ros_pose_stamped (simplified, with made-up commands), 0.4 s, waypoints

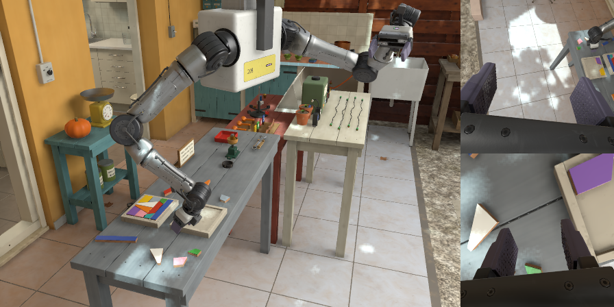R 26 -401 945, -51 -3 -86, -7 100 0, 56. L 517 105 1542, 1 -82 -57, -100 0 -1, 94. Base. Camera 946 -1262 1801, -57 71 -42, 78 62 -1
right_pose: {position: {x: 0.0257, y: -0.4008, z: 0.9448}, orientation: {x: 0.033, y: -0.964, z: 0.008, w: 0.265}}
right_gripper: {position: 0.0564}
left_pose: {position: {x: 0.5170, y: 0.1045, z: 1.5418}, orientation: {x: 0.626, y: -0.629, z: 0.330, w: 0.324}}
left_gripper: {position: 0.0940}
base: {forward: 0.0000, left: 0.0000, turn_left: 0.000}

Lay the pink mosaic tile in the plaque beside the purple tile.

right_pose: {position: {x: 0.0817, y: -0.4850, z: 0.9406}, orientation: {x: 0.321, y: -0.911, z: 0.086, w: 0.245}}
left_pose: {position: {x: 0.5170, y: 0.1046, z: 1.5418}, orientation: {x: 0.625, y: -0.629, z: 0.330, w: 0.324}}
base: {forward: 0.0000, left: 0.0002, turn_left: 0.000}
